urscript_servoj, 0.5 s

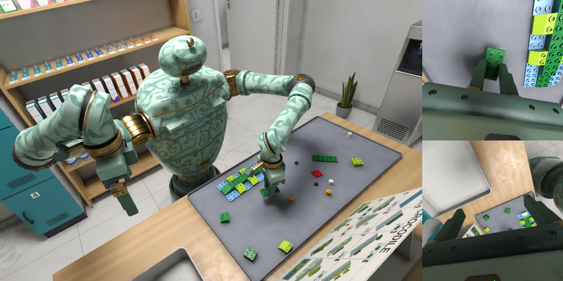R joints 159 60 -109 95 -130 159 -105, 440 -365 1152, -1 -1 -100, -96 29 1, 110. L joints 114 18 -101 96 -111 96 -66, 509 40 871, 0 -1 -100, -92 40 -1, 25. Torso joints 202. Base. Camera 855 -390 1542, -66 42 -62, 61 78 -13
servoj([2.7734, 1.0406, -1.8954, 1.6508, -2.2674, 2.7750, -1.8363]) # right
rq_move(0) # right
servoj([1.9911, 0.3166, -1.7708, 1.6803, -1.9429, 1.6760, -1.1471]) # left
rq_move(198) # left
set_torso([0.202])
set_base([0.000, 0.000, 0.0000])

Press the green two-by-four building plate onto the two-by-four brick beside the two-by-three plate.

servoj([1.9653, 0.4654, -1.7200, 2.1600, -2.0341, 1.7165, -0.5308]) # left
rq_move(254) # left
set_base([0.000, 0.000, 0.0001])
